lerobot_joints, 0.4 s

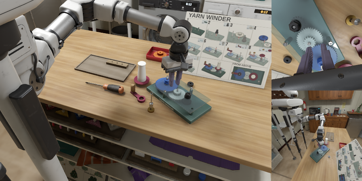R joints -9 101 100 98 80 79 52, 648 -329 922, 0 1 -100, -66 75 1, 19. Torso joints 664. Base. Camera -60 -451 1470, 71 29 -64, 37 -93 -1
{"j1.pos": -9.0, "j2.pos": 101.3, "j3.pos": 99.9, "j4.pos": 97.9, "j5.pos": 79.8, "j6.pos": 79.1, "j7.pos": 51.9, "grip.pos": 17, "t1.pos": 664.1, "forward.pos": 0.0, "left.pos": 0.0, "turn_left.pos": 0.0}

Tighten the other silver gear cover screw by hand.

{"j1.pos": -5.6, "j2.pos": 103.4, "j3.pos": 102.6, "j4.pos": 93.7, "j5.pos": 76.9, "j6.pos": 77.3, "j7.pos": 2.0, "grip.pos": 17, "t1.pos": 664.1, "forward.pos": 0.0, "left.pos": -0.1, "turn_left.pos": 0.0}
